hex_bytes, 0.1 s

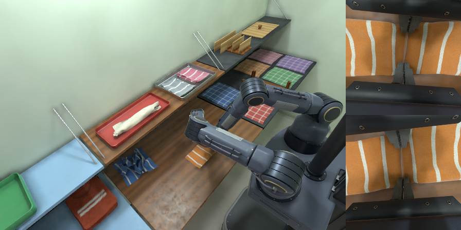R 156 998 718, -12 98 12, 72 0 70, 2. L 95 997 782, 13 98 -12, -71 0 -70, 2. Base. Camera 1013, -7 69 73, 100 10 0

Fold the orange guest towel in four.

7FA7FF7F4800800800FFF8028007F2800800800FFF800800800
